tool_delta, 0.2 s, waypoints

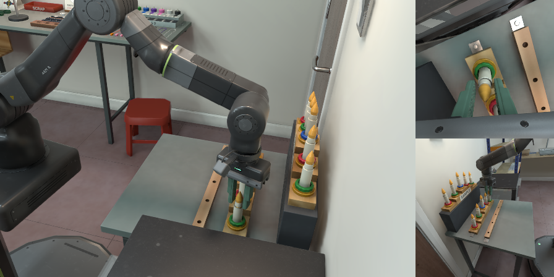R 94 581 637, 0 100 0, -85 0 53, 26. Base. Camera 680, 2 54 84, 100 -4 0

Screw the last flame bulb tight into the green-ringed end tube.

R500500500500500500486 B500500500
